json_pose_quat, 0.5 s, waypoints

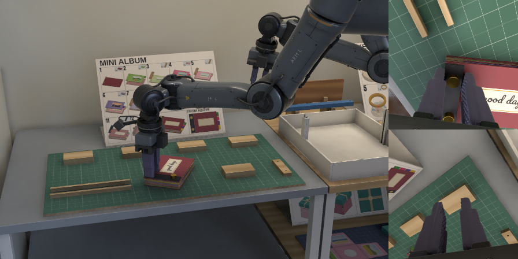R 278 -262 191, 17 0 -99, -99 0 -17, 22. L 515 140 53, 0 0 -100, -11 -99 0, 24. Base. Camera 80 1380 702, 23 -90 -37, -97 -24 -1
{"right": {"position": [0.278, -0.262, 0.191], "rotation": [0.062, -0.703, 0.706, -0.061], "gripper": 0.022}, "left": {"position": [0.515, 0.140, 0.053], "rotation": [0.000, -0.998, 0.057, -0.001], "gripper": 0.024}, "base": [0.000, 0.000, 0.000]}

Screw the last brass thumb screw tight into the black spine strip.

{"left": {"position": [0.515, 0.141, 0.053], "rotation": [0.000, -0.997, 0.075, -0.001], "gripper": 0.010}}
